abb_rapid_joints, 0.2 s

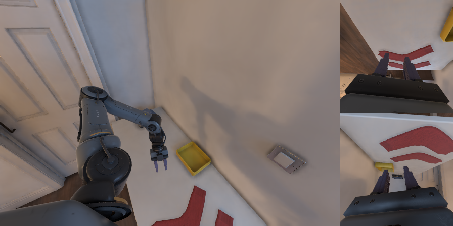R joints 77 26 -104 80 -36 30 27, 491 22 173, -21 72 -66, -86 -45 -22, 40. L joints 67 117 -97 133 -55 13 16, 182 412 206, 3 -41 -91, 100 6 1, 41. Torso joints 547. Base. Head 80 38. Camera 175 85 864, 14 78 -62, 98 -17 0
T_ROB_R: MoveAbsJ [77.4,26.4,-104.2,80.1,-36.4,30.1,27.2], vmax, fine, tool0;
T_ROB_R: g_MoveTo 40.2;
T_ROB_L: MoveAbsJ [66.6,117.2,-96.5,133.2,-54.9,12.8,16.1], vmax, fine, tool0;
T_ROB_L: g_MoveTo 40.8;
Set_torso [547.4];
Set_base [0.0,0.0,0.0];
Set_head [80.0,38.0];

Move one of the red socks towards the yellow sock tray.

T_ROB_R: MoveAbsJ [78.7,24.4,-105.6,77.7,-37.4,32.8,24.2], vmax, fine, tool0;
T_ROB_L: MoveAbsJ [65.7,113.6,-99.0,132.8,-52.2,16.1,14.8], vmax, fine, tool0;
